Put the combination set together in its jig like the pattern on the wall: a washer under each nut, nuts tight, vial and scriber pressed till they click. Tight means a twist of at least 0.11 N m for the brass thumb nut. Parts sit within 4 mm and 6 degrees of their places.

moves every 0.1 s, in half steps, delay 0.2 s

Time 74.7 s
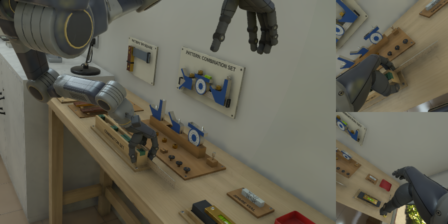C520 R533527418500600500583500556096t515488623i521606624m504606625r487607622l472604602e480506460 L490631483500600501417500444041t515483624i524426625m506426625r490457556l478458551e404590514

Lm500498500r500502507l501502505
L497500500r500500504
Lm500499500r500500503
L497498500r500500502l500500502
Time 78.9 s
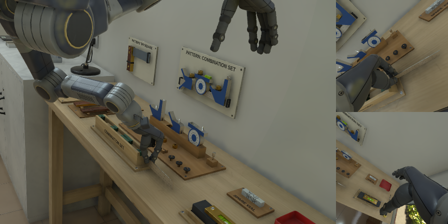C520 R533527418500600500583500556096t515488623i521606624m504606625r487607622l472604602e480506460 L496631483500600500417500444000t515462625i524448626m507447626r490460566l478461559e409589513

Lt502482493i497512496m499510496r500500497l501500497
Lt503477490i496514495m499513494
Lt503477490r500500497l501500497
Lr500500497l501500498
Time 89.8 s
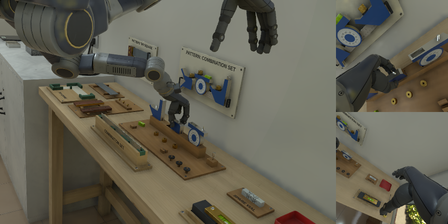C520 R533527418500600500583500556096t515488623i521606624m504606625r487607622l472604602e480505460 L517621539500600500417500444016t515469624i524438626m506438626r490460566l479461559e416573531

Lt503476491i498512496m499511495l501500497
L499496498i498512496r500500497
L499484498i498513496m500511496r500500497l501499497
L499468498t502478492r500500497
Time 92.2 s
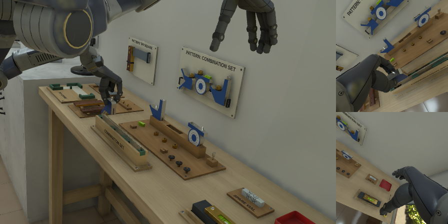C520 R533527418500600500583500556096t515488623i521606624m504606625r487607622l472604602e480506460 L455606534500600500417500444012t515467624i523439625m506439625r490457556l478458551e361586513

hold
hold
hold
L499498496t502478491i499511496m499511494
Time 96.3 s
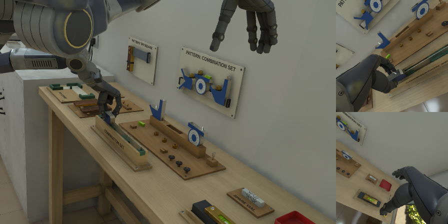C520 R533527418500600500583500556096t515488623i521606624m504606625r487607622l472604602e480506460 L454618533501600502418502443021t515471624i524435625m506435625r490457556l478459551e354579518

L502450499r500503504l501501505
L519446513r500502504
L539450528l500500503e562504540
L560470541498500501500r500500502e574500545
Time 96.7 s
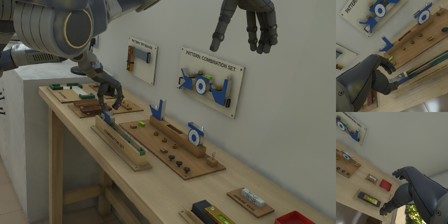C520 R533527418500600500583500556096t515488623i521606624m504606625r487607622l472604602e480506460 L455608534501600502418502442029t514475624i524431625m506431625r490460562l479461556e356579520

L573490551r500500502l500500502e575488550
L577498556500502500500
L577498556r500499501
L577498556r500499501
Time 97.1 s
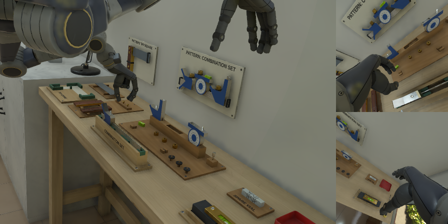C520 R533527418500600500583500556096t515488623i521606624m504606625r487607622l472604602e480506460 L469603544500600500418500443029t514475624i524431625m506431625r490461565l478461559e370578530

L577498556e569466539
L576500557500500500500e569462536
L574502555e570464528
L564514549e558476514
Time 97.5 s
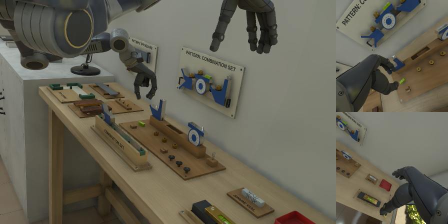C520 R533527418500600500583500556096t515488623i521606624m504606625r487607622l472604602e480506460 L486603556500600500417500443029t514475624i524431625m506431625r490460566l478461560e385572539

L546526537e544488503
L524534519502500499500e523500496
L505532506
L496520501
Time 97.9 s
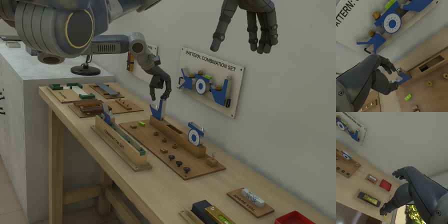C520 R533527418500600500583500556096t515488623i521606624m504606625r487607622l472604602e480505460 L499607565499600499417499444029t514475624i524431625m506431625r490460566l478461560e398566543

hold
hold
hold
L499510498
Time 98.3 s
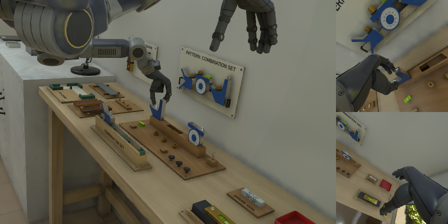C520 R532527418500600500583500556096t515488623i521606624m504606625r487607622l472604602e480505460 L499611566500600500417500444029t514475624i524431625m506431625r490460566l478461560e399567542

L499522498
L499532498
L499538498
L499534498
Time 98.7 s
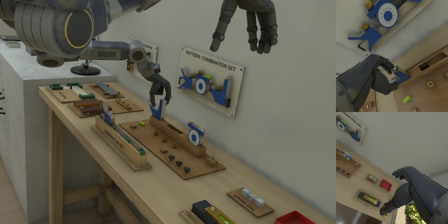C520 R533527418500600500583500556096t515488623i521606624m504606625r487607622l472604602e480505460 L499614566500600500417500444029t514475624i524431625m506431625r490460566l478461560e399568541

L499524498
L499512498
L499504498
hold
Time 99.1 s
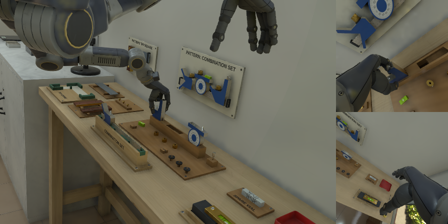C520 R533527418500600500583500556096t515488623i521606624m504606625r487607622l472604602e480505460 L499621566500600500417500444029t514475624i524431625m506431625r490460566l478461560e399571539

hold
Lt501497500i500504500m500503500
Lt501489500i500512500m500511500
Li500511500
Lt500494499i499503499m500502499r500500499l501500499
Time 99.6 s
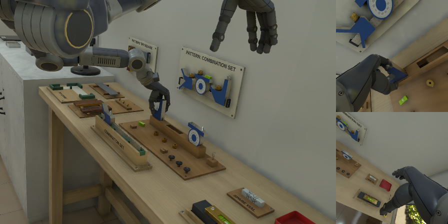C520 R533527418500600500583500556096t515488623i521606624m504606625r487607622l472604602e480505460 L499621566500600500417500444025t515473624i524433625m506433625r490460566l478461560e399571539

Lt501487495i498505497m500504497r500500497l501500497
Lt502478491i498510495m499508495
L499496498t502478492i498512496m499510496r500500497l500500497
L499490498m499511496r500500497l500500498
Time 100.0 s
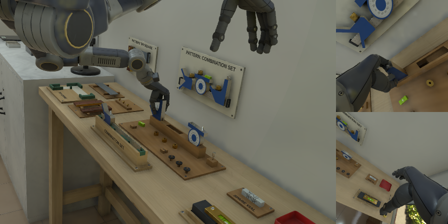C520 R533527418500600500583500556096t515488623i521606624m504606625r487607622l472604602e480505460 L499621566500600500417500444014t515467623i523438625m506438624r490460564l479461558e399571539

L500480497i498512496r500500497l501500498
L500472497r500500497l501499498
L498466494t503479492r500500497l500499498e499486511
L494462477e494490508
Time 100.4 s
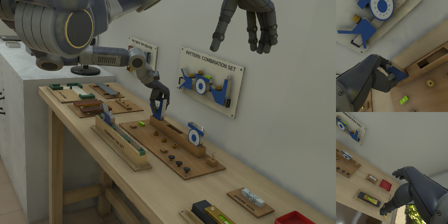C520 R533527418500600500583500556096t515488623i521606624m504606625r487607622l472604602e480505460 L499619566500600500417500444013t515466624i523439625m506439625r490460561l479460555e399571539

L487464453r500499498l500500498e490500500
L481472427e485514491
L476478408e484520487
L474480400t502479492r499499499l500499499e486522483
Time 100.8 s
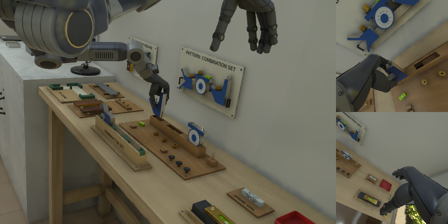C520 R533527418500600500583500556096t515488623i521606624m504606625r487607622l472604602e480505460 L497612560500600500417500444013t515466624i523439625m506439625r491459558l479460553e397570540

L476482398e493520482
L476484398e498520481
L474488400r500499499l500499499e503522479
L474492400e508522478
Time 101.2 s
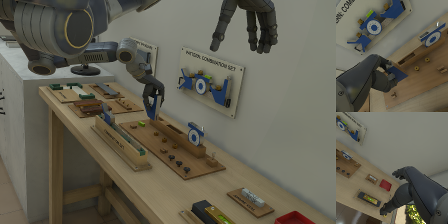C520 R533527418500600500583500556096t515488623i521606624m504606625r487607622l472604602e480505460 L492609538500600500417500444013t515466624i523439625m506439625r490458557l478459552e394575537

L476496398e511522478
L474500397e515520474
L476502398e520520473
L475502404e522520474
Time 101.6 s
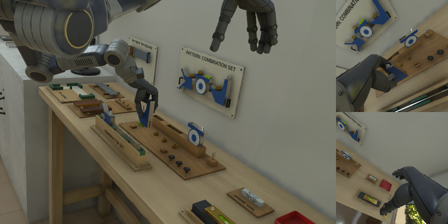C520 R533527418500600500583500556096t515488623i521606624m504606625r487607622l472604602e480506460 L487608517500600500417500444013t515466624i523439625m506439625r490458556l478458551e395580532

L477504413e522518474
L483510439e515512480
L490514466
L496510485
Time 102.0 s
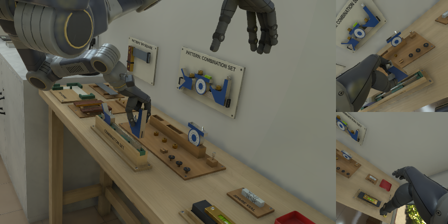C520 R533527418500600500583500556096t515488623i521606624m504606625r487607622l472604602e480506460 L482609497500600500417500444013t515466624i523439625m506439625r490458556l478458551e399584525

hold
hold
Lt501479492r500499500
hold
hold
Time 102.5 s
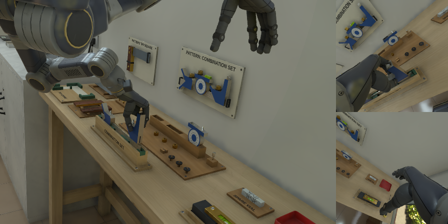C520 R533527418500600500583500556096t515488623i521606624m504606625r487607622l472604602e480505460 L481611494500600500417500444013t515466624i523439625m506439625r490458556l478458551e399585524

L498498501
hold
hold
hold
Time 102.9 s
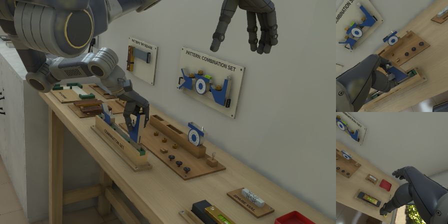C520 R533527418500600500583500556096t515488623i521606624m504606625r487607622l472604602e480505460 L481611495500600500417500444013t515466624i523439625m506439625r490457556l478458551e399585524

L497500500
L496504498500500497500
L497508497
L497508497499500496500
L497508497
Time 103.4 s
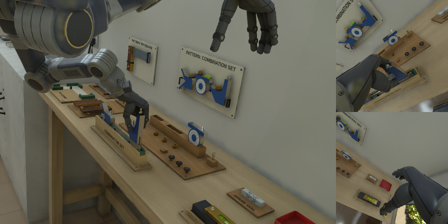C520 R533527418500600500583500556096t515488623i521606624m504606625r487607622l472604602e480505460 L481612495501600500417501444013t515466624i523439625m506439625r490457556l478458551e398586524

L497508500
L499510498
L499510498
L497510497
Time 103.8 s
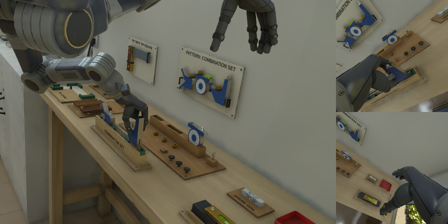C520 R533527418500600500583500556096t515488623i521606624m504606625r487607622l472604602e480505460 L481614495502600500417502444013t515466624i523439625m506439625r490457556l478458551e396586523

L496508498
L497508500
L499508498
L499508498
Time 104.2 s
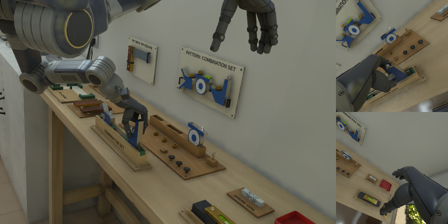C520 R533527418500600500583500556096t515488623i521606624m504606625r487607622l472604602e480505460 L481617494502600500417502444013t515466624i523439625m506439625r490457556l478458551e394587522

L499504498
hold
hold
Lt501485495i499508498m500507497
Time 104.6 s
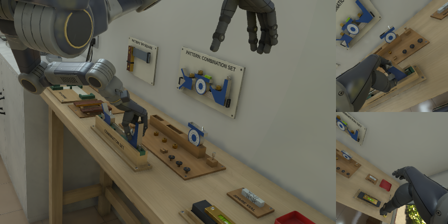C520 R533527418500600500583500556096t515488623i521606624m504606625r487607622l472604602e480505460 L481618494502600500417502444013t515466624i523439625m506439625r490457556l478458551e394587522

Lt500496499i500502499m500502499
L497496500t500501500i500499500m500499500
Lt500502500i500498500m500498500
L499496498t500503500i500497500m500497500
L499492498t500504500i500496500m500496500
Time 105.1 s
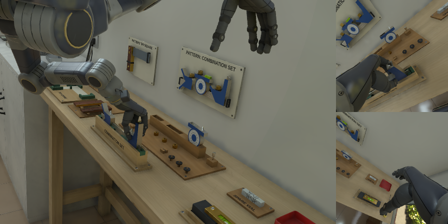C520 R533527418500600500583500556096t515488623i521606624m504606625r487607622l472604602e480505460 L481618494502600500417502444016t515468624i523437625m506437625r490457556l478458551e394587522

L499480498t500506500i500494500m500494500r500500503l500501501
L497468500r500501504l501502505
L499462498t501504500r500502507l500502504
L499466498r500501504l501502506e519492510
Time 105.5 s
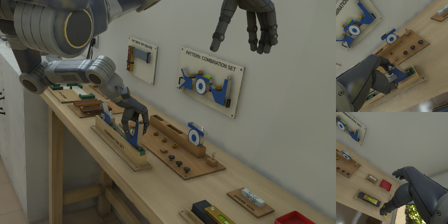C520 R533527418500600500583500556096t515488623i521606624m504606625r487607622l472604602e480505460 L481615494502600499417502444027t514474624i523432625m506432625r490457558l478459551e395587522

L497480497r500500503
L497492500r500500502l501500504
Ll500500502
Lr500501502
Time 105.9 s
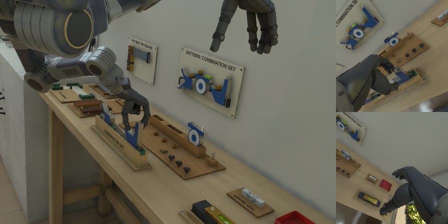C520 R533527418500600500583500556096t515488623i521606624m504606625r487607622l472604602e480506460 L481609494502600500417502444031t515476624i523430625m506430625r490458563l479461558e398586524

Li500499500
Lt500504501i500494501m500503498
Lt500515502i498483502m499516487
Lt500526501i495473500m500526468
Lt500529499i494474498m500519462
Lt500521497i494482496m501508470
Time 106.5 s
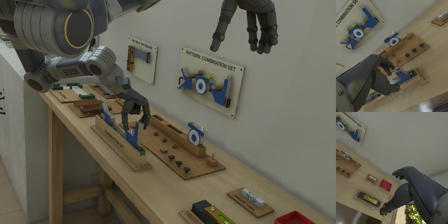C520 R533527418500600500583500556096t515488623i521606624m504606625r487607622l472604602e480506460 L481609495502600500417502444041t515486626i522418627m505442616r490459565l479461560e398586524

Lm501501482
Lt500505499m501501491
hold
Lm500500498
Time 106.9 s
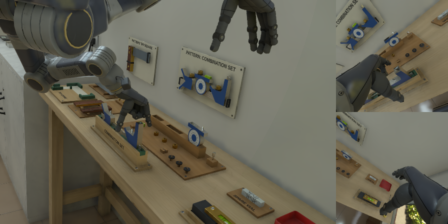C520 R533527418500600500583500556096t515488623i521606624m504606625r487607622l472604602e480506460 L481609495502600500417502444069t515511623i516398625m506456577r490459565l479461560e398586524

L499496498t500496501i500503500
L500482497500502500500t500488501i500511500
L506468498500504500500t500488501
L528460503501508502500t500488499i500506498
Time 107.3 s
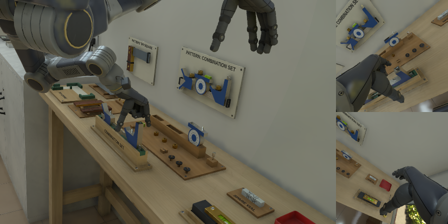C520 R533527418500600500583500556096t515488623i521606624m504606625r487607622l472604602e480506460 L481609494502600500417501444065t515510624i515403626m506456574r490459565l479461560e398586524

L555460504501512502500t500489493i500508487
L579472502500514500500t500487485i500511482e573462520
L593490503500512500500t501489484i501510485
L596508503500512500500t501489489i501510493
